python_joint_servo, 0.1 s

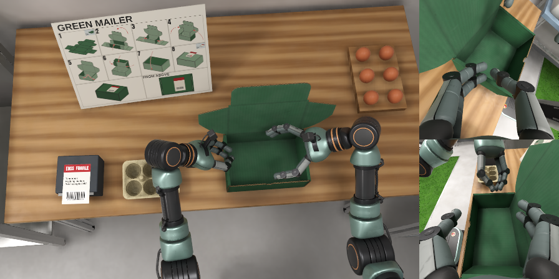R joints 43 -3 81 59 -106 30, 594 -16 178, 0 85 -53, 100 -1 0, 100, tips 0 -59 145, 12 58 147, -12 58 147. L joints 42 5 81 51 -108 51, 616 110 128, 10 -70 -71, -87 -41 28, 5, tips 0 10 145, 12 -11 146, -12 -11 146. Torso joints 620. Base. Camera 310 192 1322, 29 -3 -96, -10 -99 0
right.servo_j([0.746, -0.056, 1.405, 1.037, -1.849, 0.515])
right.gripper.move(0.100)
right.move_thumb(0.000, -0.059, 0.145)
right.move_index(0.012, 0.058, 0.147)
right.move_middle(-0.012, 0.058, 0.147)
left.servo_j([0.732, 0.087, 1.406, 0.899, -1.877, 0.899])
left.gripper.move(0.005)
left.move_thumb(0.000, 0.010, 0.145)
left.move_index(0.012, -0.011, 0.146)
left.move_middle(-0.012, -0.011, 0.146)
torso.move(0.620)
base.move(0.000, 0.000, 0.000)

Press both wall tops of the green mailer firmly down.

right.move_middle(-0.012, 0.058, 0.146)
left.servo_j([0.756, 0.127, 1.270, 1.077, -1.850, 0.628])
left.gripper.move(0.000)
left.move_thumb(0.000, 0.006, 0.145)
left.move_index(0.012, -0.007, 0.146)
left.move_middle(-0.012, -0.006, 0.146)
